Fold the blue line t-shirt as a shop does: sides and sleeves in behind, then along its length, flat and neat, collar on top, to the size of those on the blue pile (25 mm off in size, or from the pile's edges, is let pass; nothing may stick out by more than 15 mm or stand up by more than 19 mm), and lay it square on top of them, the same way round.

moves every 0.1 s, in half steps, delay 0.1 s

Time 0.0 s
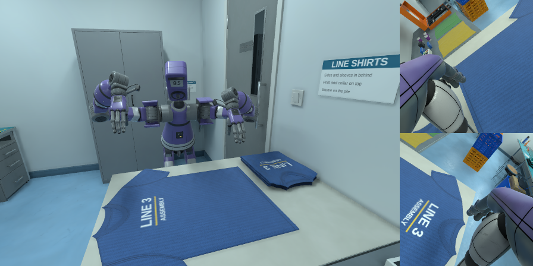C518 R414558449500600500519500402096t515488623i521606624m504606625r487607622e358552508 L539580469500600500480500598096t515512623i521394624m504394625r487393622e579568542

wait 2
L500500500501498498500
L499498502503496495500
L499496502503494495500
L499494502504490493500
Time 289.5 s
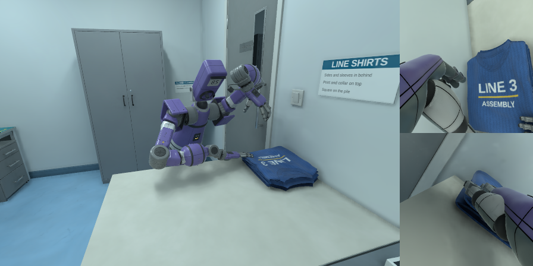C518 R554640506540591511587458528031t555604574i527645595m504655599r482646596e446602460 L568556483512586549425476561096t515512623i521394624m504394626r488393621e581519539

Ri501491510m502481518r500485515
Ri501491510
Ri501491510m502481518
R496524499499502513500i501491510m503480518r500485514
R500518500500502508500
R502512501501502504500i501491509
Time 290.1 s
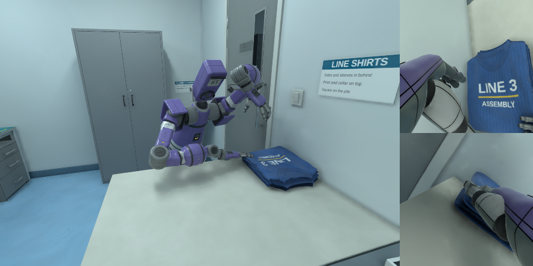C518 R554639506542590512586456527028t555604574i527642598m504652603r482643600e446602461 L568556483512586549425476561096t515512623i521394624m504394626r488393621e581519539

R504508501503502503500
R504498501501500504500i501494505r500490508
R500484500i501497502m502488510r500493506
R498470500500500508500i501499500m502492507r500496503
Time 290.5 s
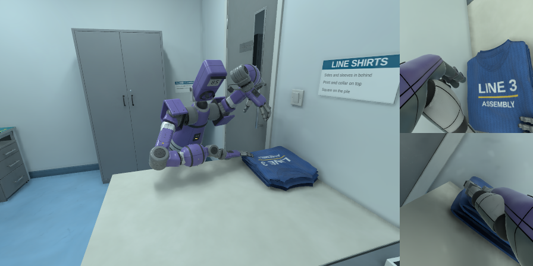C518 R555637506545589513584454527021t555604574i527636604m505643612r483635607e446603461 L568556483512586549425476561096t515512623i521394624m504394626r488393621e581519539

R498458500i500502498m501496503r500500499
R500454500i499505495r500504497
R502456500i499506494m499506495r500508493
R500472500i499505495m498510491r500508493
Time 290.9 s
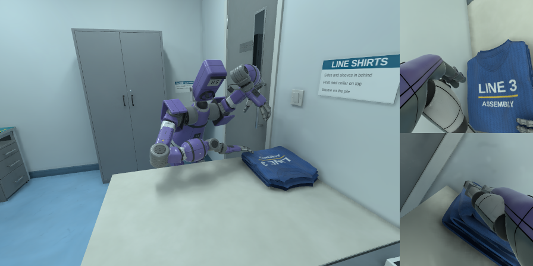C518 R555628506542590513586456526022t555604574i527640600m506640614r483638605e448597458 L568556483512586549425476561096t515512623i521394624m504394626r488393621e581519539

R500488500m498511490r500507493
Rm499509491
hold
hold
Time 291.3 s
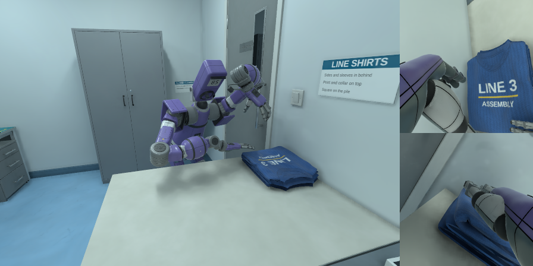C518 R555626506542590513586456526029t555604574i527643597m504652604r483645598e449596458 L568556483512586549425476561096t515512623i521394624m504394626r488393621e581519539

hold
R522500507
R545500514
R562500520499500502500
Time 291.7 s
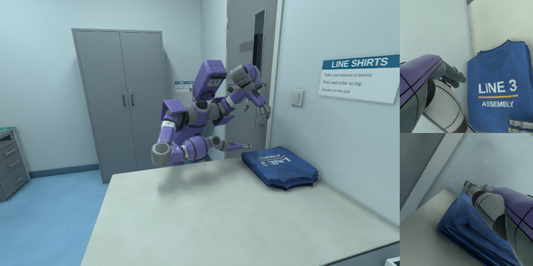C518 R558626507542590513586456526029t555604574i527643597m504653602r483645598e450597458 L568556483512586549424476561096t515512623i521394624m504394626r488393621e581519539

R573498521e586508506
R580498524499500502500e593504510
R587498526e596502516
R587500526499500502500e594500520
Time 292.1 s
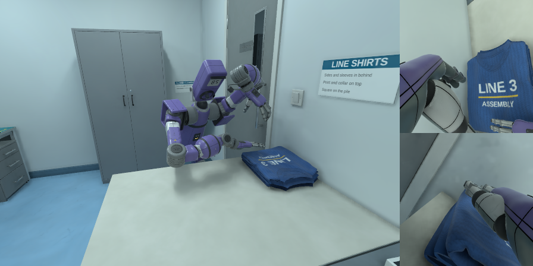C518 R576626513540591512587459527029t555604574i527643597m504653602r483645598e473599460 L568556483512586549425476561096t515512623i521394624m504394626r488393621e581519539

R589498526e591496527
R582498525500502502500
R578498524
R566500519498500500500
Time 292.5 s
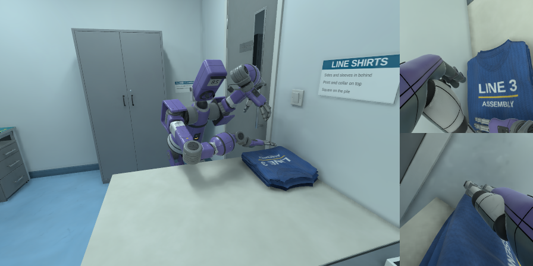C518 R594626518538592512588460526029t555604574i527643597m504653602r483645598e491598466 L568556483512586549424476561096t515512623i521394624m504394626r488393621e581518539

R553502516498500500500 L500500500
R531512509
R511524502
R500530500
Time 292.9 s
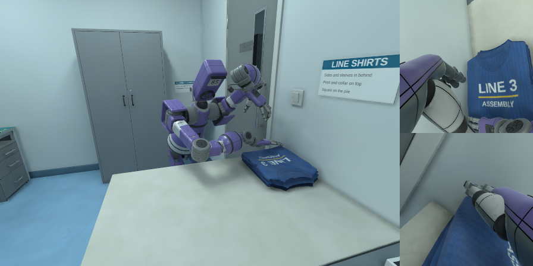C518 R602627520537592511588461527029t555604574i527643597m504653602r483645598e498597470 L569556483512586549425476561096t515512623i521394624m504394626r488393621e581518539

R498532500
R500532500
R500532498
R500530498
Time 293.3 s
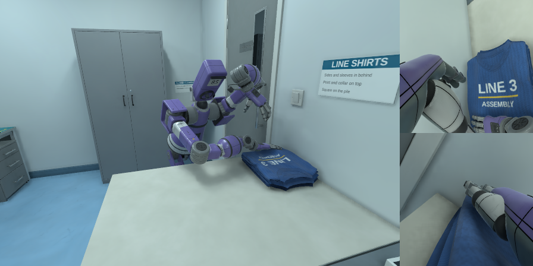C518 R601635520538592511588461527029t555604574i527643597m504653602r483645598e497602471 L568556483512586549425476561096t515512623i521394624m504394626r488393621e581518539

R498530500
R496524499499500504500e500500500
R491520496498500509500e505488495
R489520497497500511500
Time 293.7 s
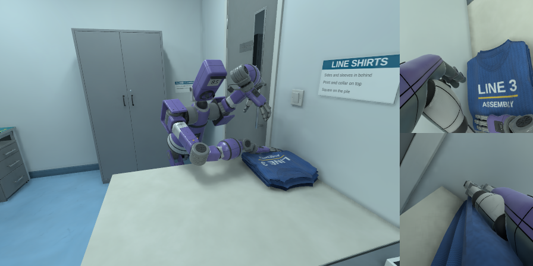C518 R601639520537592511588461527031t555604574i526645595m504655600r483647596e496604472 L568556483512586549424476561096t515512623i521394624m504394626r488393621e581518539

R486522495495500514500i500497503r500497503
R485526496496500515500i501496506m501496505
R485530496496500515500i501494508m501494508r500494507
R486528495497500515500i501492510m501492510r500492509
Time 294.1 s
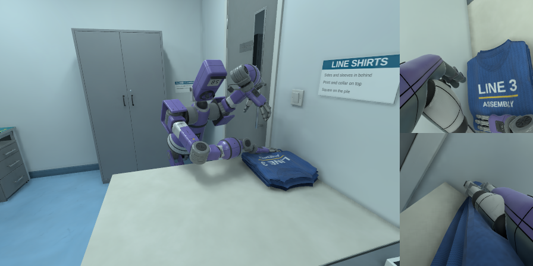C518 R599640520533594509590466528036t555604574i526650589m504660593r482651590e496601471 L568556483512586549424476561096t515512623i521394624m504394626r488393621e581519539

Rm501489513r500490512
Ri501490513m501488514r500488513
Ri501487515m502487516r500488514
Ri501486516m502486516r500487515
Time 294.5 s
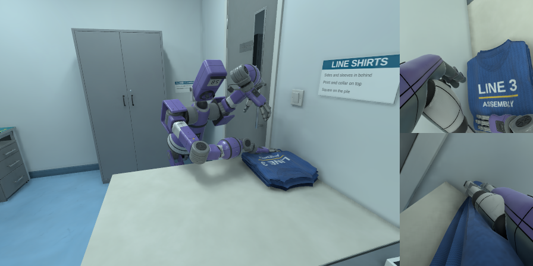C518 R599640520533594510590466528035t555604574i526649590m504659595r482650591e496601470 L568556483512586549424476561096t515512623i521394624m504394626r488393621e581519539

R491530496497502513500i501487514m502485517r500486515
Ri501485515m502484516r500486515
Rm502484516r500485515
Ri501485515m502483517r500485515
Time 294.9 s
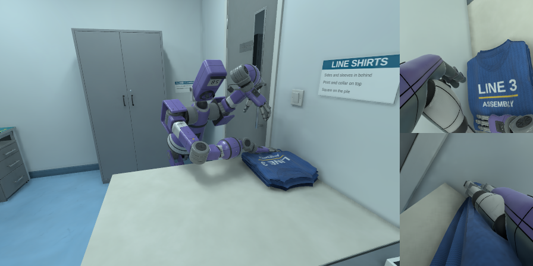C518 R599639520534593510589465528032t555604574i527646594m504656598r482647594e496601471 L568556483512586549424476561096t515512623i521394624m504394626r488393621e581519539

Ri501485514m502483516r500485515
Ri501485515m502483517
Rm502482517r500485515
Ri501485514
Ri501485514r501485514
Rm502482517
Ri501485514
R488536495r500485514
R495530497499502513500m502482516
R502522500499502506500m502482516
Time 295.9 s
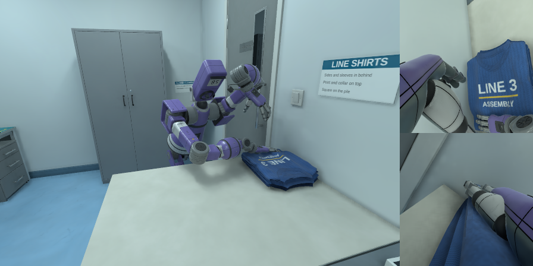C518 R599638520535593510589463528029t555604574i527643597m504654602r483645598e496602471 L568556483512586549424476561096t515512623i521394624m504394626r488393621e581519539

R504516501501502504500m502483515
R507508502502500501500i500489510r500489510
R504496501i500492507m502488510r500491507
R502482500i500495504m502492507r500495504
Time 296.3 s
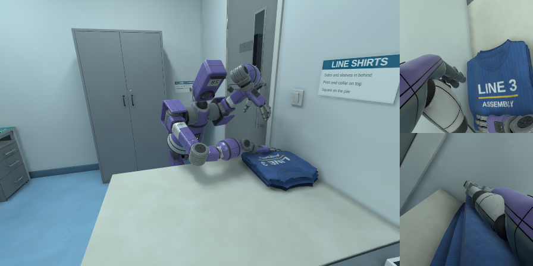C518 R601637520541590512586457527022t555604574i527636605m505645610r483637606e495604471 L568556483512586549425476561096t515512623i521394624m504394626r488393621e581519539

R500466500m501496503
R498454500i499500500m500499501r499501499
R500452500i499505495m499505496r499505495
R500460500i499508493m499511490r500509492
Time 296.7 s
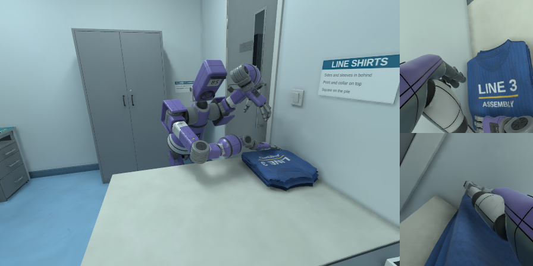C518 R601631520538592512588460527017t555604574i527632608m506640614r483634608e497599470 L568556483512586549425476561096t515512623i521394624m504394626r488393621e581519539

R500476500i500509492m499511489r500509492
Ri500507493r500506494
Rm499504496
Rr500501498
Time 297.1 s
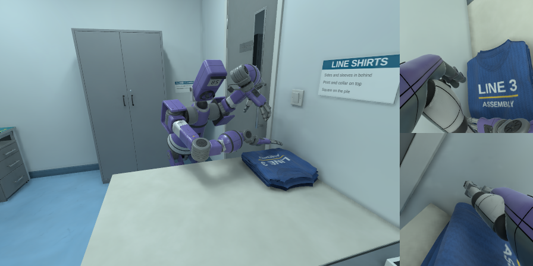C518 R601625520537592512588461527028t555604574i527642599m505652604r482644599e498596469 L568556483512586549425476561096t515512623i521394624m504394626r488393621e581519539

hold
R504502491500502500500
R507504480
R509506469500502500500
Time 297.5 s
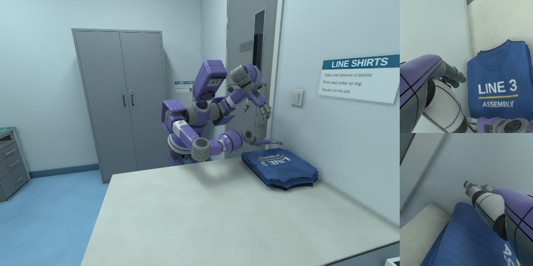C518 R602625520537592511588461527030t555604574i527643597m504654602r482644597e498596469 L568556483512586549425476561096t515512623i521394624m504394626r488393621e581519539

R510506465500502500500e494488491
R512508464500504500500e496488493
R512508464
R510506467500502500500
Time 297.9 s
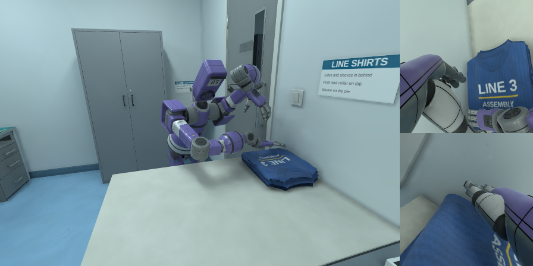C518 R604627512537592511589461525030t555604574i527643597m504654602r482645597e497593467 L568556483512586549425476561096t515512623i521394624m504394626r488393621e581519539

R508506473
R505514486500502500500
R501522496
R500528500
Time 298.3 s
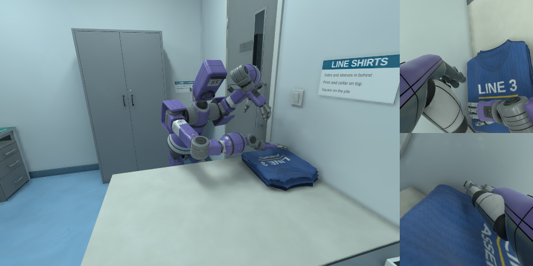C518 R606629507538592510589461524030t555604574i527643597m504654602r482645597e497594467 L568556483512586549425476561096t515512623i521394624m504394626r488393621e581519539

R500528500
R500528500
R498528500
R500526500
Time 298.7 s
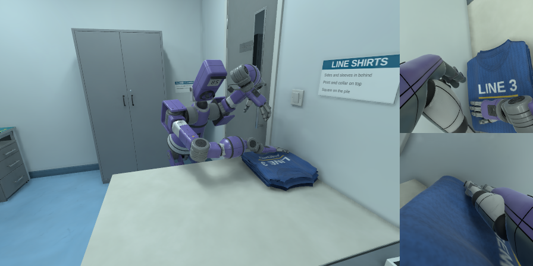C518 R605635507538592510589461524030t555604574i527643597m504654602r482645597e497597469 L568556483512586549425476561096t515512623i521394624m504394626r488393621e581519539

R500526500
R496522499499500502500
R491518498498500507500
R487520497497500511500r500499502
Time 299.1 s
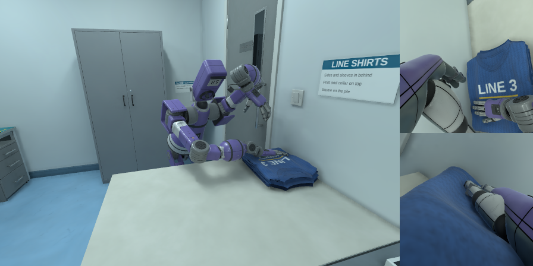C518 R605639507538592510589461524031t555604574i526645595m504655600r482646596e496599469 L568556483512586549424476561096t515512623i521394624m504394626r488393621e581519539

R486522495495500514500i501497503
R485526496496500515500i501496505m501496504r500497505
R485530496496500517500i501494508m501493507r500495507e505484497
Ri502492510m501491510r500493508
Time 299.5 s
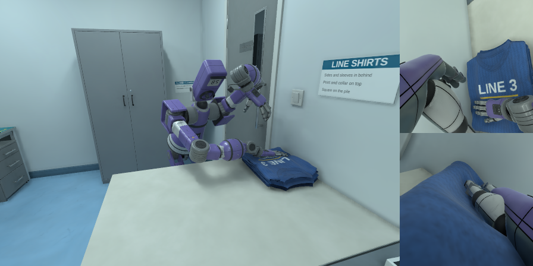C518 R603640507533594509591466524034t555604573i526649590m504659594r482650591e496597469 L568556483512586549424476561096t515512623i521394624m504394626r488393621e581518539

R489528497i502490512m501489512r501491511
Rt501499502i502489513r501490511
Ri502488514m501489513r501490512
Ri502487515m501489513r501489512
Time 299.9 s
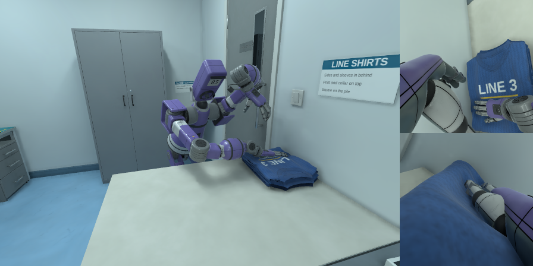C518 R603640507533594509591466524034t555604573i526648590m504658595r482649592e496597468 L568556483512586549424476561096t515512623i521394624m504394626r488393621e581518539

Ri502486515m501488514r501488513
Rt501498502i502486516m501486516r501488513
Ri502485516m501485516r501487513
Rt501499501i502485516m501485516r500487513
Rm501484516r500487513
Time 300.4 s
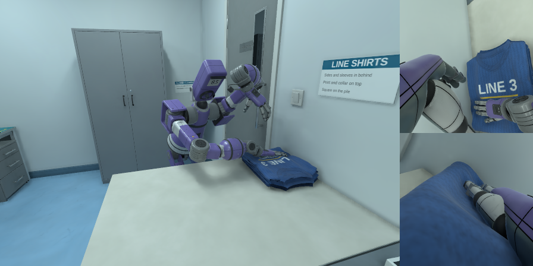C518 R603639507534594509590465524033t556603575i526646593m504656598r482647595e496597468 L568556483512586549424476561096t515512623i521394624m504394626r488393621e581518539

Ri502484515m501484516r500488513
hold
Ri502484514m501484516r500488512
R489538497t500500499
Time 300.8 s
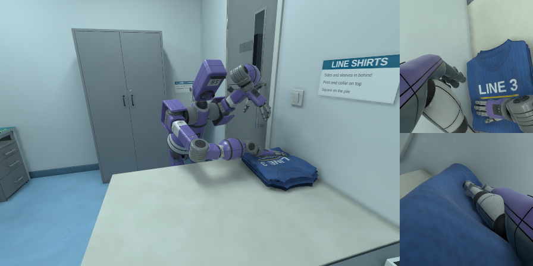C518 R603639507535593509590464525031t556603575i527644596m505654601r483645597e496597468 L568556483512586549424476561096t515512623i521394624m504394626r488393621e581518539

R491536496t499501499r500488511
R495530497499500513500i502485513
R502522500499500506500m501484515
R506514501501500504500
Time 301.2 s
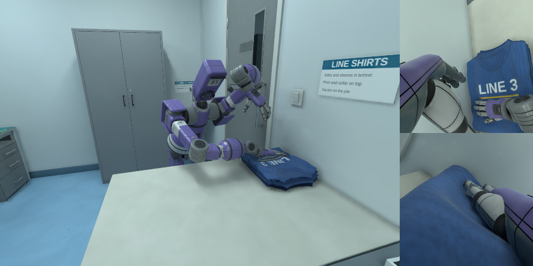C518 R604638507537592510589462524028t556604574i527642598m505652603r483643600e495598468 L568556483512586549424476561096t515512623i521394624m504394626r488393621e581518539

R509506502500502502500i501488511m500487511r499492508
R507498502501502504500m500490508r499495505
R502486501i500493506m499494505r499498502
R500474500i500498502m499497502r499500500
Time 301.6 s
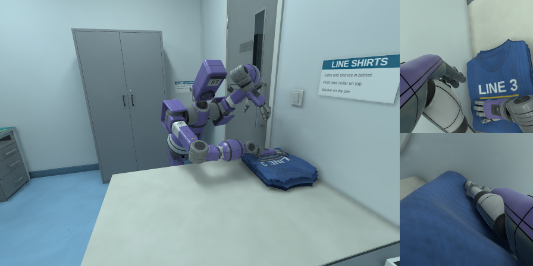C518 R606635507540591511588458523019t556604574i528633607m505644611r483636606e496599469 L568556483512586549425476561096t515512623i521394624m504394626r488393621e581518539

R500462500i499500500m499500500r499502498
R498460500i499504497m499503498r500506494
R500464500i499507494m500509492r500507493
R500480500i499509492m500509491r500506493
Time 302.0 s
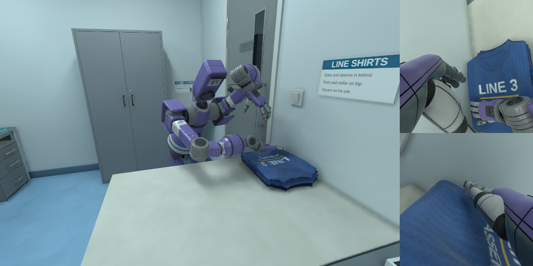C518 R605628507538592510589460523022t556604574i527636605m504646610r482641601e497594467 L568556483512586549424476561096t515512623i521394624m504394626r488393621e581518539

R500492500i499508492m500507492
Rr500502498
hold
R501500498
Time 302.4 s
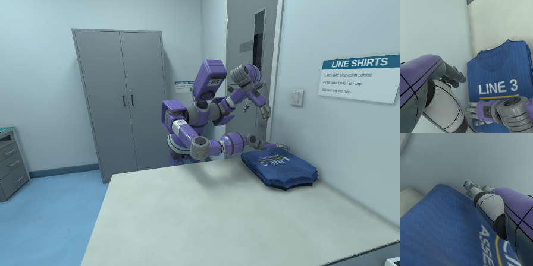C518 R605627507538592510589461523029t555604574i526644597m504653602r482645597e497593467 L568556483512586549425476561096t515512623i521394624m504394626r488393621e581518539

R503502487
R506504476e501484494
R509506463500500498500
R514506455
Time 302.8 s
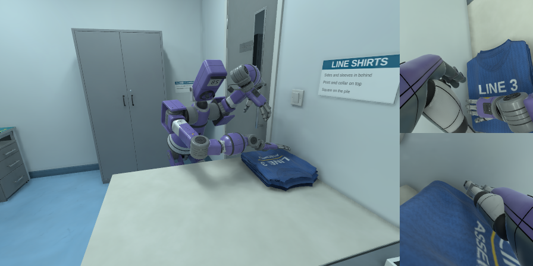C518 R606627504538592510589461523029t555604574i526644597m504653602r482645597e497592467 L568556483512586549425476561096t515512623i521394624m504394626r488393621e581519539

R513508454
R514506455
R511504460
R508506467501500498500
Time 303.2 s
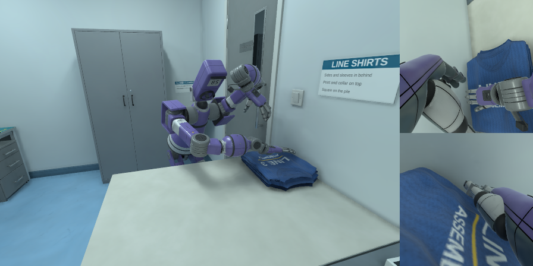C518 R609629493539592510589460524029t555604574i526644597m504653602r482645597e497588466 L568556483512586549425476561096t515512623i521394624m504394626r488393621e581519539

R506512482
R502520493500500500500
R500524500
R498524500
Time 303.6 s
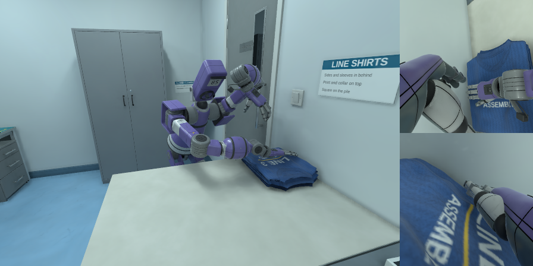C518 R610632491539591511588459524029t555604574i526644597m504653602r482645597e498591467 L568556483512586549425476561096t515512623i521394624m504394626r488393621e581519539

R500526500
R500526500
R500524500e501506504
R500522500
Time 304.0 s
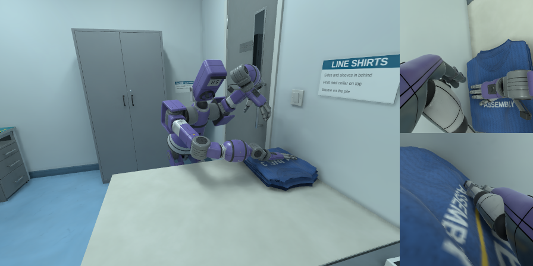C518 R610637491539591510588459523029t555604574i526644597m504653602r482645597e498593468 L568556483512586549425476561096t515512623i521394624m504394626r488393621e581518539

R496518499499500502500
R491518498498500507500
R489518497498500511500m500499502
R489520497499500513500i501498502m500498504r501498502
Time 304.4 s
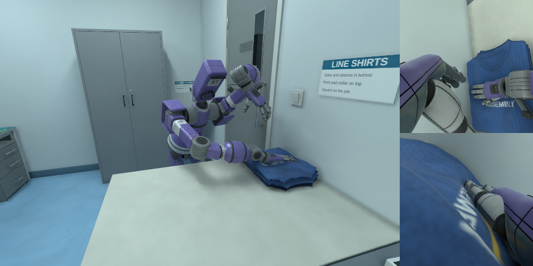C518 R609639490538592510589461524032t555605574i526646594m504656598r482647595e498593468 L568556483512586549424476561096t515512623i521394624m504394626r488393621e581518539

R487524497497500513500i501497504m501496506r501496504
R487526497495500514500t501499501i501495505m501494507
R489526497i501494507m501493509r500494507
Rt501498502i501492509m501491510r500493508
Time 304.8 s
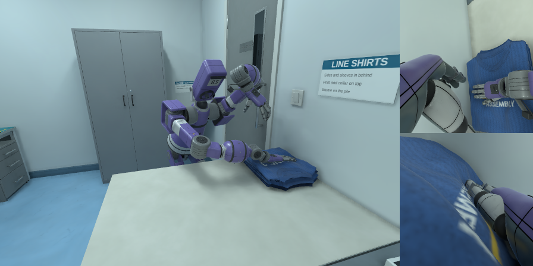C518 R608640490535593509590464524033t555605573i526648591m504659596r482649592e498592467 L568556483512586549424476561096t515512623i521394624m504394626r488393621e581518539

Ri501492510m501491511r500492510
Rt502498503i501491511m501489512r500491510
Ri501490511m500489513r500491511
Ri501490511m500488513r500490511
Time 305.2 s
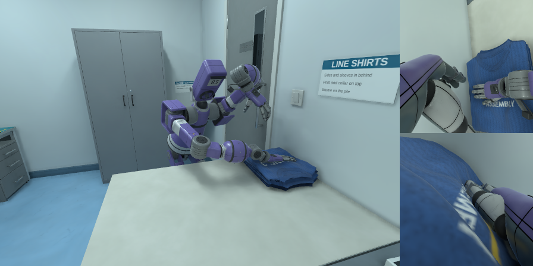C518 R608640490536593509590463524033t555604574i527647593m504657597r482648594e498592467 L568556483512586549424476561096t515512623i521394624m504394626r488393621e581518539

Ri501489511m500488513r500490511
Ri501489511m501487513r500490511
Ri501489511m501487513r500490511
Ri501489511m501487513r501490511
Ri501489511m501487513r501489510
Rt502499501m501486514
Ri501489511
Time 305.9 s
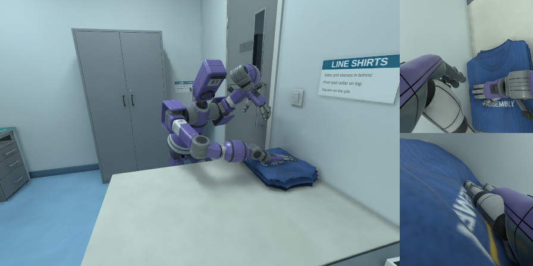C518 R609639490537593509589462524031t555604575i527644595m504655600r482646597e497592467 L568556483512586549424476561096t515512623i521394624m504394626r488393621e581518539

Ri501489511r500490510
Ri501489511m501486514r500490510
R491528498498500511500t502499500i501489511
R498520499499500506500i501489512m501485514
R502514500500500502500r500490510
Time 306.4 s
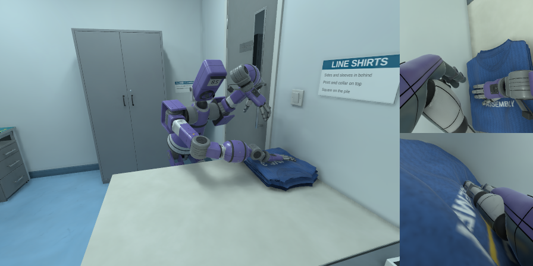C518 R609639490538592509589461524030t556603575i527643597m504654601r482644598e497593467 L568556483512586549424476561096t515512623i521394624m504394626r488393621e581518539

R504508501502500500500m500487512r500492508
R504498501500500502500t500500499i501493507m500490510r500494506
R502488501t498501499m500493507r500497503
R500474500i501495504m500496504r500499501
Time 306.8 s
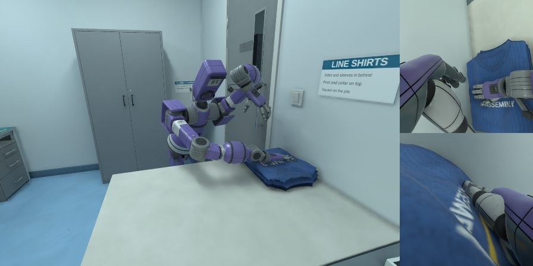C518 R610637491542590511587457523023t557603575i527636605m505646610r483638605e497593467 L568556483512586549425476561096t515512623i521394624m504394626r488393621e581518539

R498462500i500498501r500502498
R500458498i500501498m499500500r500506494e502468489
R500464500i499507493m500508492r500507493
R500476500i499508492m500510490
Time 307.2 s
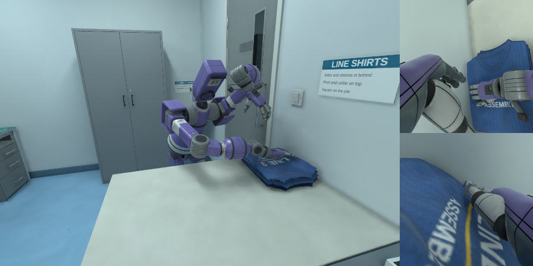C518 R610631491540591510588459523020t556604574i527633607m505643613r483639603e497589466 L568556483512586549425476561096t515512623i521394624m504394626r488393621e581519539

R500488500i499508492m500507492
Rm500504496
hold
Rm500501499
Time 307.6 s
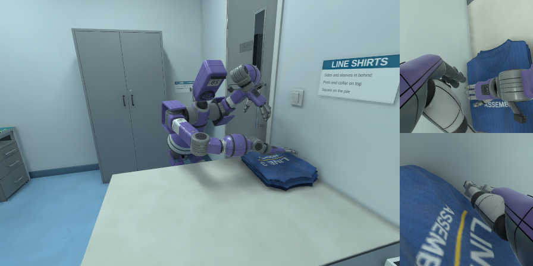C518 R610627491539591510588459523029t555604574i526643597m505653603r483644598e497587465 L568556483512586549425476561096t515512623i521394624m504394626r488393621e581519539

R494502510
R485502524
R476502537500498502500
R472502544
